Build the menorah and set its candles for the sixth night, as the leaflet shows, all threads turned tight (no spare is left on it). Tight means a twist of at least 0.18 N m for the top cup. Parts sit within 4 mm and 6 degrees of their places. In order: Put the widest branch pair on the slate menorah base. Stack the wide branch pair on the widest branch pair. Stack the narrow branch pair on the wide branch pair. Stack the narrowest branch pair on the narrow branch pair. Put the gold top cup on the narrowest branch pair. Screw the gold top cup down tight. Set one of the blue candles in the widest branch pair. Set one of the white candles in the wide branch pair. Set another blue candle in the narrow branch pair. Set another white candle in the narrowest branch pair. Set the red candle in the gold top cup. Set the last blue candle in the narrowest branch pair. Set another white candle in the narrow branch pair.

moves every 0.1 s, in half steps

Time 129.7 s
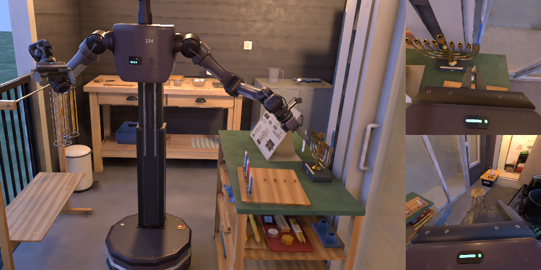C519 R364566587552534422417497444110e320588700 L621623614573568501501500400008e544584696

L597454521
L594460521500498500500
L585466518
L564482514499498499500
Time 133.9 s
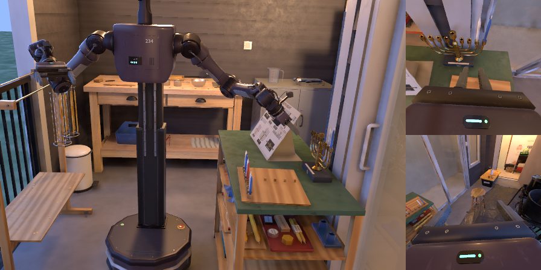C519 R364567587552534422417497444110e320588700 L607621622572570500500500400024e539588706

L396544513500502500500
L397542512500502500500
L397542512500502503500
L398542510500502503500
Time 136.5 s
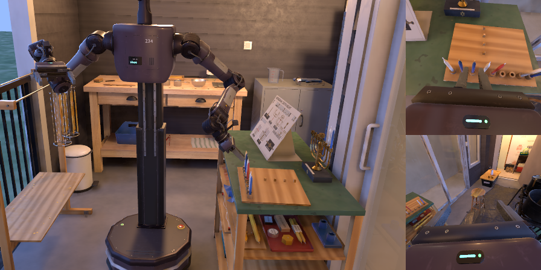C519 R363567588552534422417497444110e320588700 L553656627570571497496500400024e544582707

L528530499
L525526500
L518518501
L510508501
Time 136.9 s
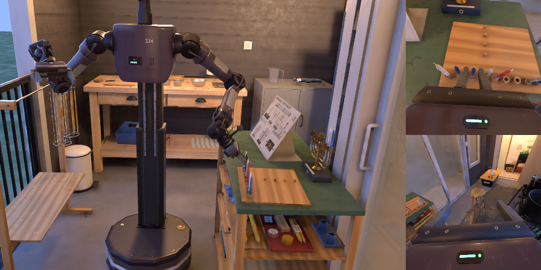C519 R363567587552534422417497444110e320588700 L559662627570571497496500400024e545582705

hold
hold
L499500504500500500484
hold
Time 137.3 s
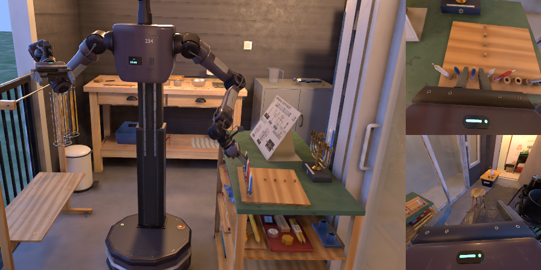C519 R363567587552534422417497444110e320588700 L559663627570571497496500400024e545582705

hold
hold
hold
hold
L500496500
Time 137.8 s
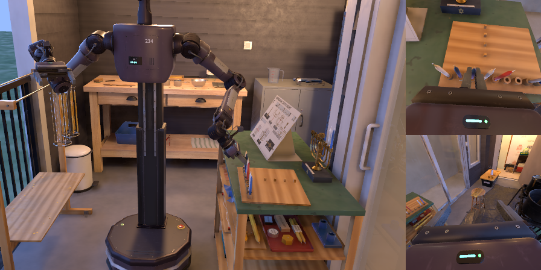C519 R363567587552534422417497444110e320588700 L559663627570571497496500400008e545582705

L500482500
L501464501
L507446501
L520436502500502500500
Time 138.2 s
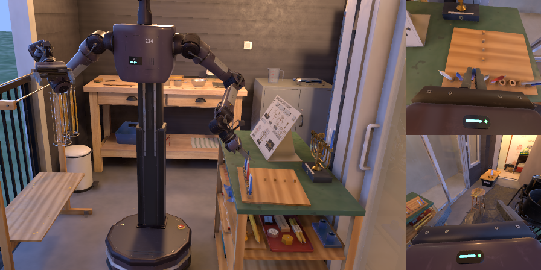C519 R363567587552534422417497444110e320588700 L561654626570571497496500400008e544582708

L547438503
L574444501500502500500
L591452501
L595456502499502499500
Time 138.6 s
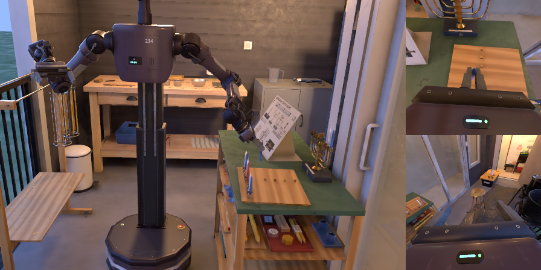C519 R363567588552534422417497444110e320588700 L577642627570571496494500400008e541583716

L595458502
L593456501501502499500e489514500
L593456501500504500500
L595456502
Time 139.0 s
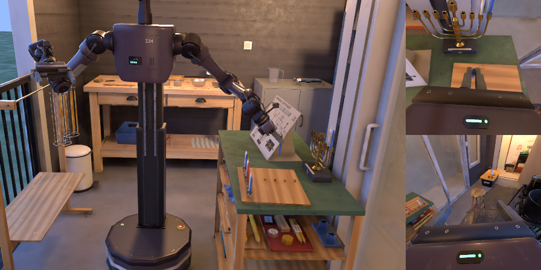C519 R363567587552534422417497444110e320588700 L599633627570572494492500400008e538586717

L593456501499502499500
L595456500
L593456501501502499500
L592458503501504499500
